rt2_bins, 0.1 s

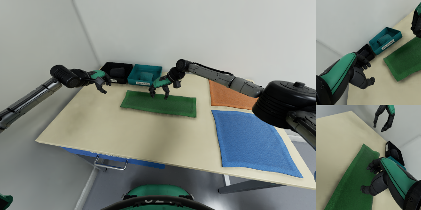R 577 -7 871, -1 1 -100, 22 97 1, 55, tips 15 12 125, 21 82 125, 4 82 126, -12 83 122, -28 85 110. L 578 269 935, 22 -2 -98, -96 18 -22, 36, tips 15 -22 124, 21 -72 125, 4 -72 125, -13 -72 121, -27 -74 109. Base. Head 0 44. Camera 121 0 1327, 65 0 -76, 0 -100 0

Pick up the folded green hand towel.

0 128 129 127 128 128 128 107 128 128 128 128 128 128 128 128 128 128 128 128 128 128 128 128 128 128 128 128 128 161 128 128 128 128 128 128 128 128 128 128 128 128 128 128 128 128 128 128 128 128
